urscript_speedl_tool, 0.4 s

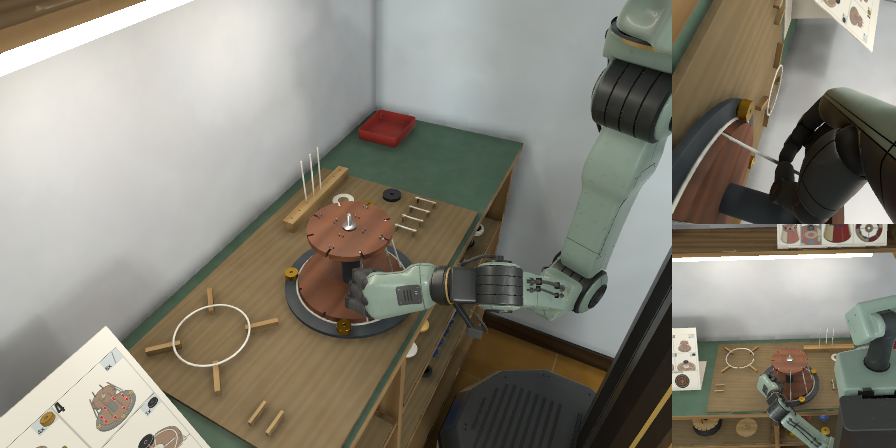R 14 682 648, -46 42 78, -88 -8 -47, 0, tips 22 46 129, 25 64 131, 8 53 77, -14 51 69. Base. Camera 779, -3 63 77, 100 5 0

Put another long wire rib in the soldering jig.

speedl(in_tool([0.000, 0.000, 0.000, 0.00, 0.00, 0.00]), a=5)
rq_move(244)
set_thumb([0.000, -0.017, 0.000])
set_index([-0.003, 0.022, 0.000])
set_middle([-0.002, -0.001, 0.026])
set_ring([0.000, -0.004, 0.022])
set_base([0.000, 0.000, 0.000])
